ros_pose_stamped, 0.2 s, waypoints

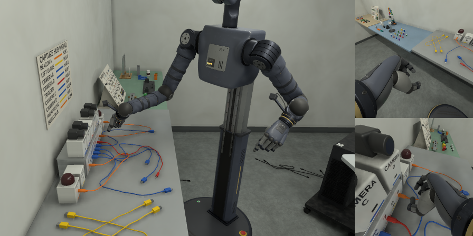R 495 -409 76, 38 -30 -88, -62 -78 0, 12, tips 17 28 106, 17 67 108, 6 43 74, -10 40 65, -21 39 59. L 265 372 240, 19 -49 -85, -93 -37 0, 17, tips 15 -24 124, 15 -69 125, 6 -43 74, -10 -40 66, -22 -39 59. Base. Camera 1181 874 776, -63 -67 -40, -74 67 5
right_pose: {position: {x: 0.4946, y: -0.4088, z: 0.0755}, orientation: {x: 0.914, y: -0.320, z: 0.235, w: 0.081}}
right_gripper: {position: 0.0118}
right_thumb: {thumb_x: 0.0175, thumb_y: 0.0281, thumb_z: 0.1062}
right_index: {index_x: 0.0174, index_y: 0.0667, index_z: 0.1078}
right_middle: {middle_x: 0.0063, middle_y: 0.0432, middle_z: 0.0742}
right_ring: {ring_x: -0.0096, ring_y: 0.0403, ring_z: 0.0653}
right_little: {little_x: -0.0212, little_y: 0.0391, little_z: 0.0594}
left_pose: {position: {x: 0.2645, y: 0.3717, z: 0.2399}, orientation: {x: 0.796, y: -0.541, z: 0.224, w: 0.153}}
left_gripper: {position: 0.0170}
left_thumb: {thumb_x: 0.0152, thumb_y: -0.0244, thumb_z: 0.1244}
left_index: {index_x: 0.0148, index_y: -0.0692, index_z: 0.1254}
left_middle: {middle_x: 0.0062, middle_y: -0.0435, middle_z: 0.0739}
left_ring: {ring_x: -0.0096, ring_y: -0.0404, ring_z: 0.0656}
left_little: {little_x: -0.0216, little_y: -0.0387, little_z: 0.0593}
base: {forward: 0.0000, left: 0.0000, turn_left: 0.000}

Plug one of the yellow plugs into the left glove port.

right_pose: {position: {x: 0.4812, y: -0.3924, z: 0.1081}, orientation: {x: 0.947, y: -0.253, z: 0.198, w: 0.014}}
right_gripper: {position: 0.0173}
right_thumb: {thumb_x: 0.0165, thumb_y: 0.0241, thumb_z: 0.1062}
right_index: {index_x: 0.0164, index_y: 0.0697, index_z: 0.1079}
right_middle: {middle_x: 0.0066, middle_y: 0.0431, middle_z: 0.0735}
right_ring: {ring_x: -0.0094, ring_y: 0.0402, ring_z: 0.0651}
right_little: {little_x: -0.0206, little_y: 0.0390, little_z: 0.0580}
left_pose: {position: {x: 0.2645, y: 0.3718, z: 0.2398}, orientation: {x: 0.794, y: -0.544, z: 0.224, w: 0.154}}
left_gripper: {position: 0.0165}
left_thumb: {thumb_x: 0.0151, thumb_y: -0.0245, thumb_z: 0.1244}
left_index: {index_x: 0.0146, index_y: -0.0687, index_z: 0.1253}
left_middle: {middle_x: 0.0058, middle_y: -0.0433, middle_z: 0.0737}
left_ring: {ring_x: -0.0097, ring_y: -0.0397, ring_z: 0.0651}
left_little: {little_x: -0.0213, little_y: -0.0390, little_z: 0.0584}
base: {forward: -0.0002, left: 0.0000, turn_left: 0.001}
